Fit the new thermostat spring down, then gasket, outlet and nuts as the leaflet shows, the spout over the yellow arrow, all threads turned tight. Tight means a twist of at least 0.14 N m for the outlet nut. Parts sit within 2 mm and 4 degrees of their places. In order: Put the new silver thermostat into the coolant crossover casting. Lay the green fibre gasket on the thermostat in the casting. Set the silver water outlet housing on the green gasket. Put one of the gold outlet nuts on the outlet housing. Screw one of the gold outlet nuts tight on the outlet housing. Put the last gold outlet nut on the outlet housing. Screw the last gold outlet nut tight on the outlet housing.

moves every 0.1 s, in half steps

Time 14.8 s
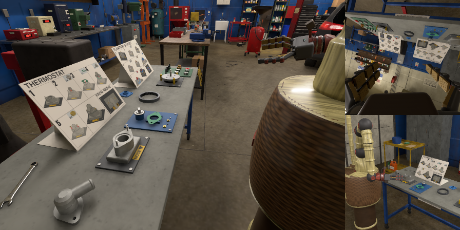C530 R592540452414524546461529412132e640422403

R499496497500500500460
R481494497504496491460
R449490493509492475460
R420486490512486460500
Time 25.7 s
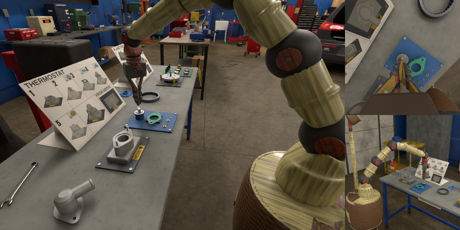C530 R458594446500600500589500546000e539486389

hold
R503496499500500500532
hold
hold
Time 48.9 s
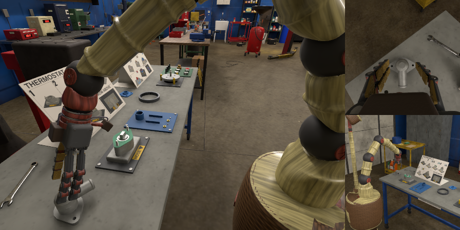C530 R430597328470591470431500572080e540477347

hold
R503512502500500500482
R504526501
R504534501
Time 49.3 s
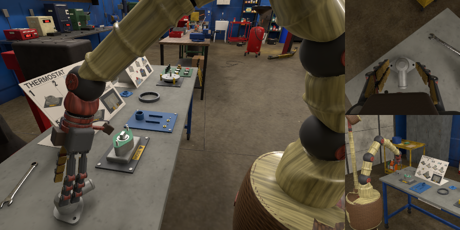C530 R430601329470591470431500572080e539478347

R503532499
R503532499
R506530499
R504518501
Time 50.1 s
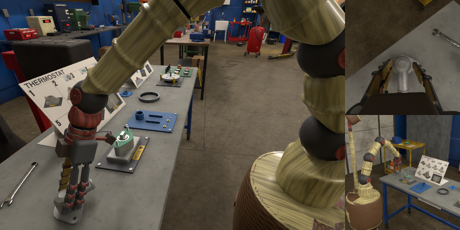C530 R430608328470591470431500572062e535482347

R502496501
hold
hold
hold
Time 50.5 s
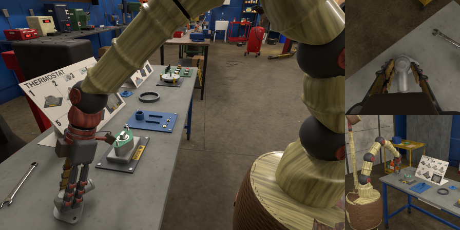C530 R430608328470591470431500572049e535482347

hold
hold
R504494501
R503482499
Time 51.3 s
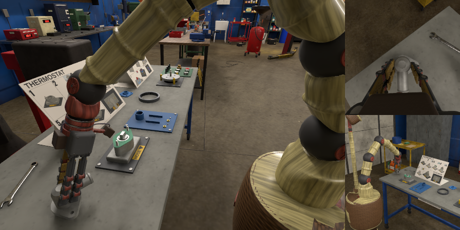C530 R430601328470591471431500572048e538479347

hold
hold
hold
R503494499
hold
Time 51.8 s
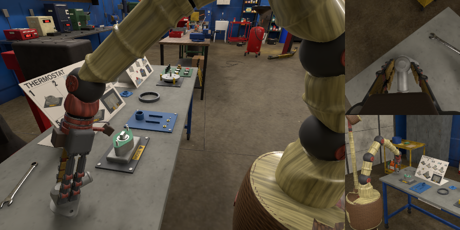C530 R430601328470591470431500572048e539479347

Re488494499
R506492499
hold
hold
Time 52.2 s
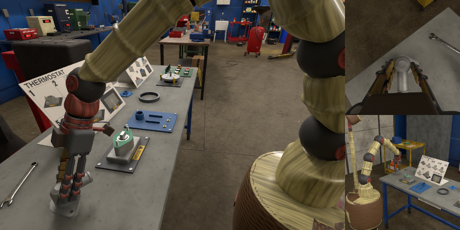C530 R430601328470591470431500572048e539478346

hold
hold
R502464501503506502500
R502434504508512503500
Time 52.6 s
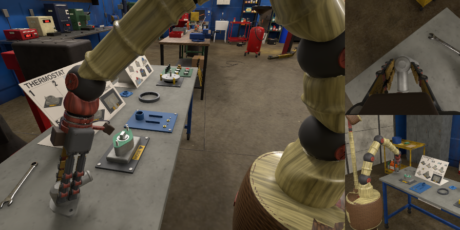C530 R430597328469591473433499574048e540477346

R504400505514518504500
R508394513516524505500
R513400535514530507500
R525422557513534506500
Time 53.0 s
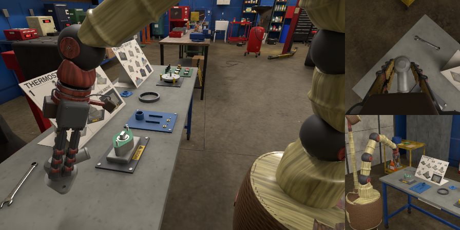C530 R432579333462592488447489584048e552469344

R528450566509530504500
R527470561505524503500
R523486552503518502500
R523492552501516503500
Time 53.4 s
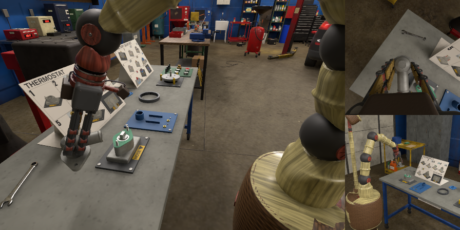C530 R437574344459591497461485591048e561465345

R531492569499522502500
R541490587498530503500
R547492603495536504500
R551496608491540503500
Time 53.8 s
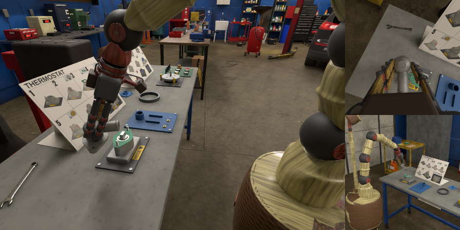C530 R445573362457590503482488598048e568463348

R551502611487542501500
R550506610486544500500
R544518594486540500500
R534530573488534499500
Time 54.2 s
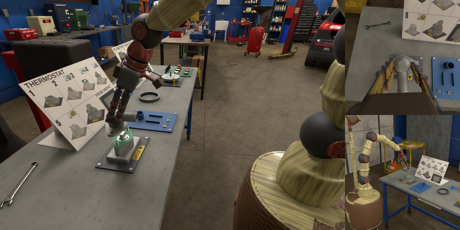C530 R455576382457590506510498599048e573462352

R520542539493520500500
R508542513497510501500
R504526501
hold
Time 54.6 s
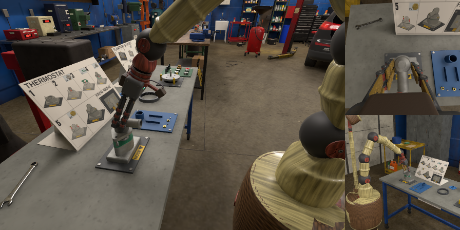C530 R456584385458590507517501598048e570463354

R504496501
hold
hold
R502500501
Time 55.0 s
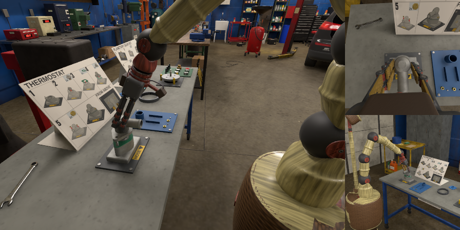C530 R456584385458590507517501599048e570463354

R502504501498500499500
R502506501
R502506501500500500500
R504510501
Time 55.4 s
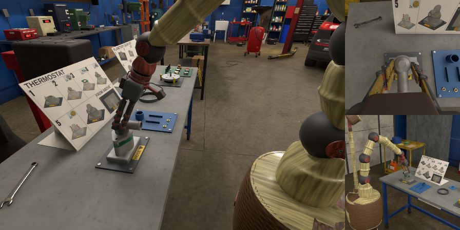C530 R456587386458591506517501599048e568464355

R504512501
R504514501
R504512501
R504506501
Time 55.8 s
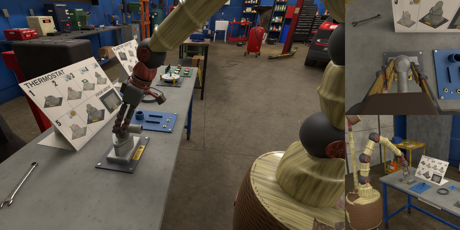C530 R456590386458590507517501599048e566465356

R504500501
hold
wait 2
R503496499500500500513
hold
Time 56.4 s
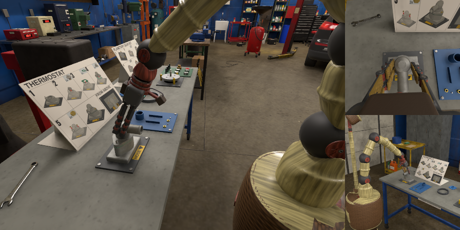C530 R456591386458590507517501599048e566465356

hold
hold
hold
hold
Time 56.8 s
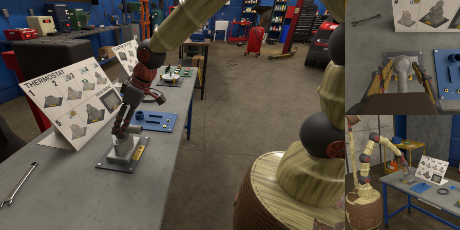C530 R456590385458591507517501599062e566465356

hold
R504496501
hold
R504494501
R502484501
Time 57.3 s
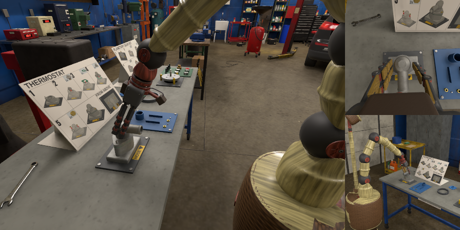C530 R456590385458591507517501599062e566465356

R502468501
R502454501
R503448502
R503458502
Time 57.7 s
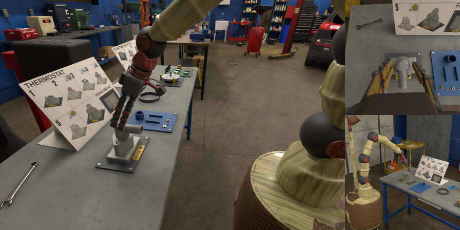C530 R456582385458590507517501598062e570463354

hold
R500494500
hold
hold
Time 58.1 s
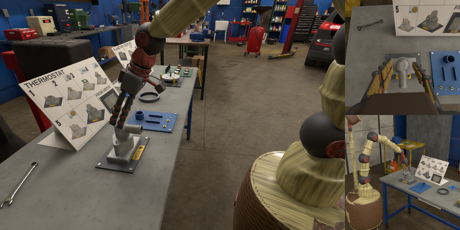C530 R456581385458591507517501599062e571463354

R504496501
hold
hold
R503498502
hold
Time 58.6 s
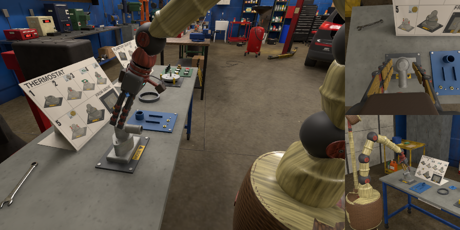C530 R456581386458591507517501599062e571463354

hold
hold
R517484521497514501468
R533474544493532500500
R555472570490548501500
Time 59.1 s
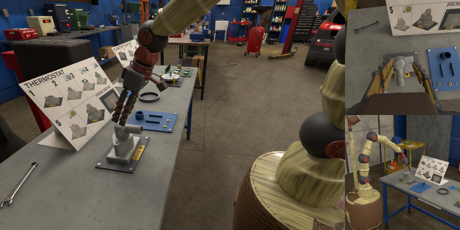C530 R459579389459591509527503596062e574462354

R568482586488556499500
R574492595487560498500
R572494593486556496500
R564500581487546494500
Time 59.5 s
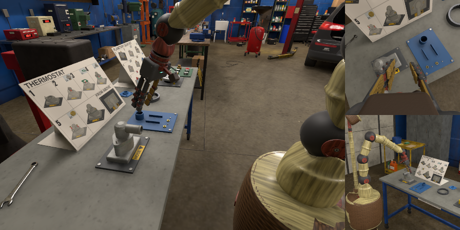C530 R473576407464592515562512578040e580461355

R552500566488534492500
R539502550491524492500
R533504541491520492500
R538518544489524488500
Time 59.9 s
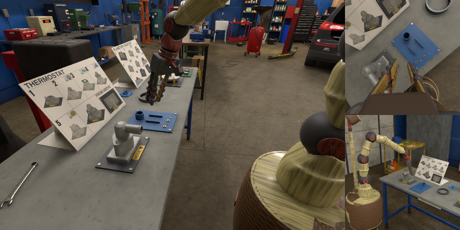C530 R482577418471595514576515563030e580461358

R543532550485530483500
R538558547484532477500
R528580533483532475500
R516596515484528473500
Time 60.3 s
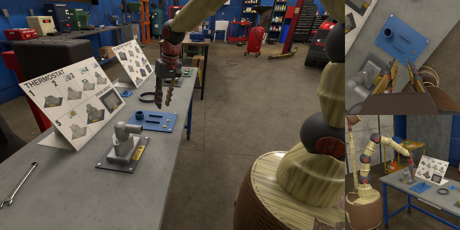C530 R489589427487599506589509544030e570465368

R508594503487522477500
R504582498492514483500
R504564498498508492500
R504534498499504497500
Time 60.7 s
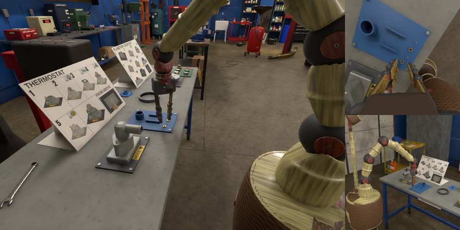C530 R490606427500600500594500533030e558473377

R504510498
hold
hold
hold
hold
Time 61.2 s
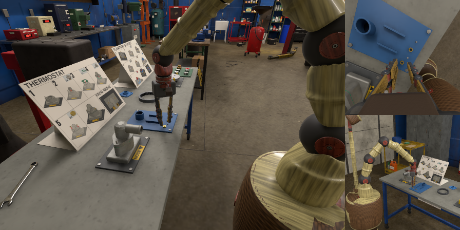C530 R490608427500600500595500532030e557474378

R500498500
hold
R500498500
Re491494506
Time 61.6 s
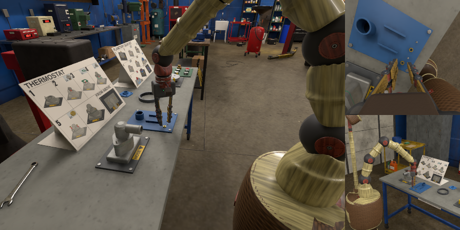C530 R490608427500600500595500532030e557474378

hold
hold
R501508498502510501490
R501520498502518501500
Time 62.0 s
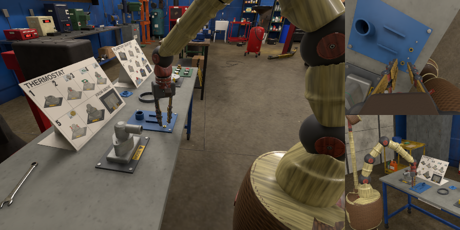C530 R490610427500600500596500528030e556474378

R504528498500516500500e478510515
R503526499500508500500
R503516499
hold
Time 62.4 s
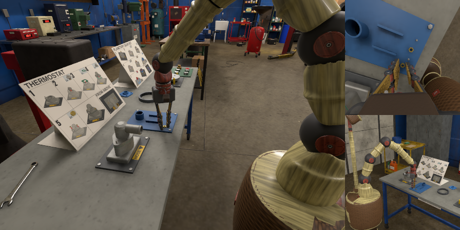C530 R490614427500600500597500523019e553475380

hold
R502496501500500500480
R502496501
hold
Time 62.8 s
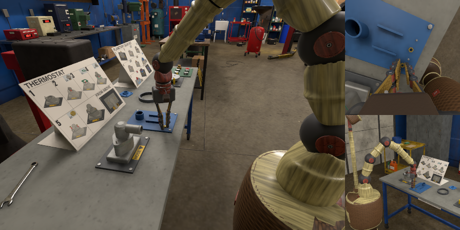C530 R490614427500600500597500523013e553475380

hold
hold
hold
R503494499
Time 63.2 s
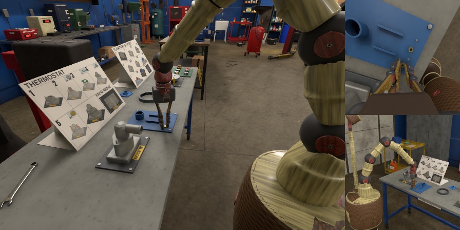C530 R490614427500600500597500523012e553475380

R503478499
R502462501
R502468501
R503486499
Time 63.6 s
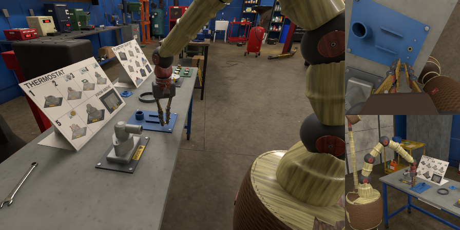C530 R490609427500600500597500523012e556473378

hold
hold
R502466501503504507500
R500434500506506513500
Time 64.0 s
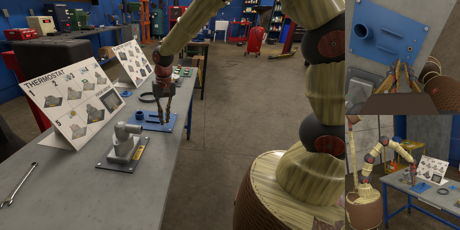C530 R489606427497600502598502521012e557472378

R501402498508508517500
R499394494508510520500
R484394487509514523500
R473406480507516522500
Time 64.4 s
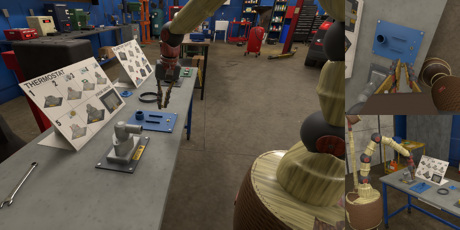C530 R488585425483598509598515514012e571464367

R465432470506516521500
R462458467503514517500
R464480467503512514500
R465488470501512510500
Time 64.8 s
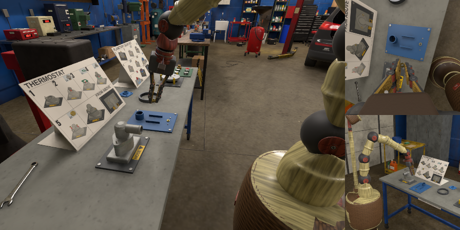C530 R480578419474596514597525505012e576461361

R455492459497516508500
R439494443493522503500
R430500432487526491500
R427504430482530481500
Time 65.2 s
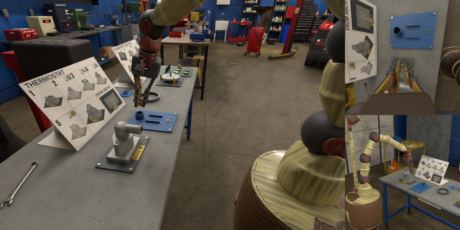C530 R469577409477596514596525490012e569463360

R430512435479530474500
R442522443478528471500
R467538464482520476500
R488552482488512485500
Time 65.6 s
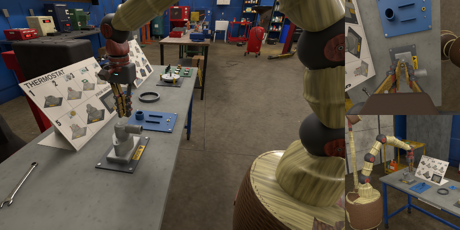C530 R456583398497600503595504470012e549471363

R502554497494506494500
R504546501
R504526501
hold
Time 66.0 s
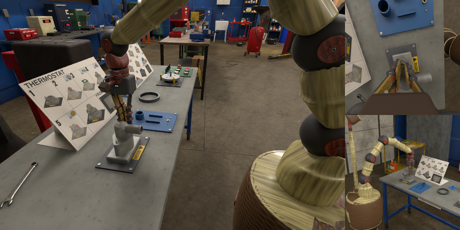C530 R456593397500600500594500467012e544475365

hold
hold
hold
R502498501
R502500501
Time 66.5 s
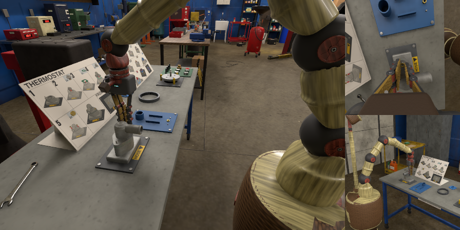C530 R456593397500600500595500467012e544475365

R501506498
R501510498
R503510499
R502506501
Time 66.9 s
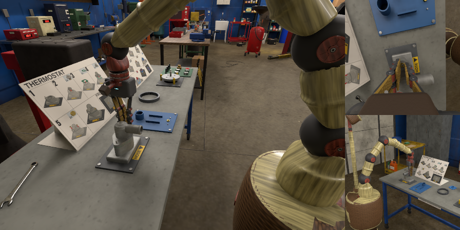C530 R456595397500600500595500467012e543475366

hold
R502500501
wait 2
R502500501494542501500
R502500504490584501500
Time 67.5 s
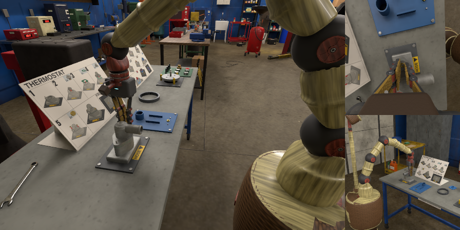C530 R455595397500600499591500459012e543476366

R502498504488606499500
R502498504491600496510
R503498502493566496507
hold
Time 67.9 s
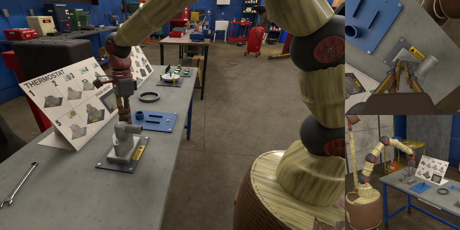C530 R455595397499600492549494413012e543476368

hold
R504496501500500500500
hold
R503496499499496502500
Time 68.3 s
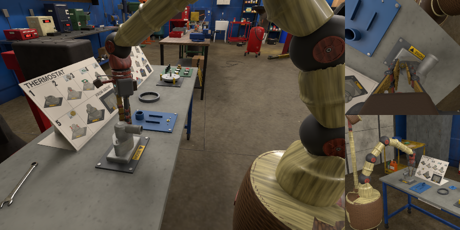C530 R456595397499600492547493412019e543476368

R503496499501470503500
R502496501501440506500
R502500501500424507500
R503504502500426507500
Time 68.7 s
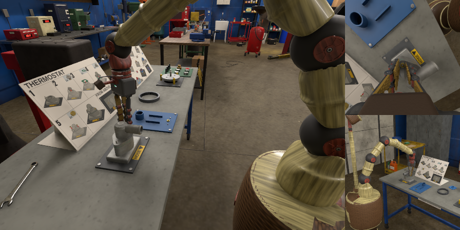C530 R455595397498600492574496433019e543476368

R504504501499452504500
hold
hold
hold
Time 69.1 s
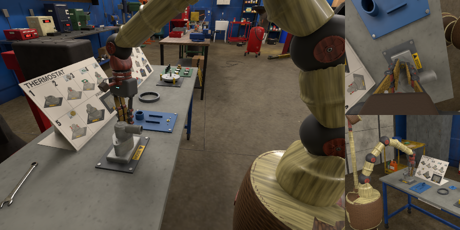C530 R456596397498600491586497450019e543476369

R508496510
R511496519
R506498521
R496498509
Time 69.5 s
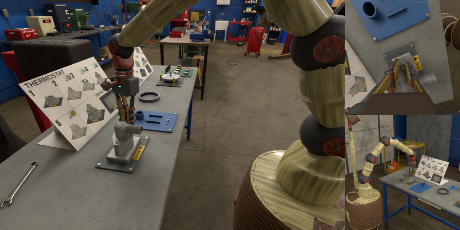C530 R456596400498600491586497450019e543477370

R487496487
R482496469
R490496467502500501500
R507496483
